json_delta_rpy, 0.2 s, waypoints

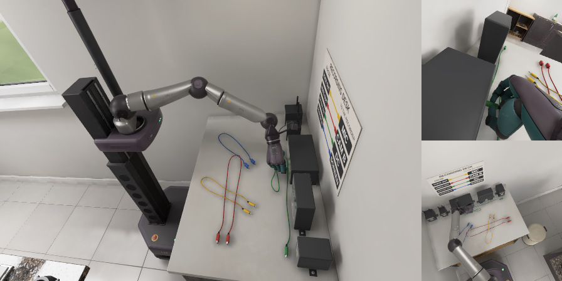R 764 -60 36, 31 -3 -95, -9 -100 0, 0, tips 16 36 106, 19 57 109, 7 46 63, -10 43 56, -22 42 51. Base. Camera 692 -762 911, -24 70 -68, 97 17 -18

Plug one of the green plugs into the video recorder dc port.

{"arm": {"position": {"x": 9.6, "y": 2.7, "z": 1.3}, "rotation": {"roll": 0.1, "pitch": -0.3, "yaw": 0.4}, "thumb": {"thumb_x": 7.0, "thumb_y": 22.8, "thumb_z": -16.0}, "index": {"index_x": 6.2, "index_y": -24.0, "index_z": -19.1}, "middle": {"middle_x": 0.0, "middle_y": 0.0, "middle_z": 0.1}, "ring": {"ring_x": -0.1, "ring_y": -0.6, "ring_z": 0.2}, "little": {"little_x": 0.5, "little_y": 0.0, "little_z": 0.3}}, "base": {"forward": -0.1, "left": 0.0, "turn_left": 0.0}}
